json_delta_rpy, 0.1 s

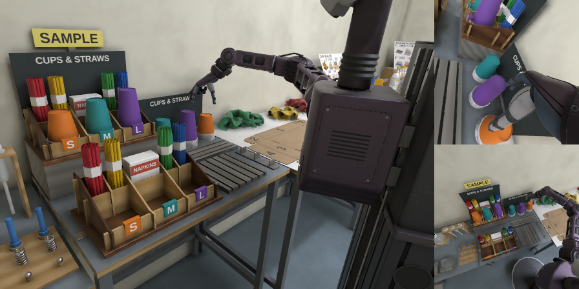R 535 -417 173, 0 0 -100, 94 35 0, 75, tips 13 -5 105, 20 83 106, 5 83 105, -8 34 56, -18 33 49. Base. Camera 127 613 452, 29 -87 -39, -94 -33 5

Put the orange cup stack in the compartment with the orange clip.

{"arm": {"position": {"x": 3.0, "y": -16.5, "z": -13.3}, "rotation": {"roll": 0.0, "pitch": 0.0, "yaw": -0.4}, "grip": 0.94}}
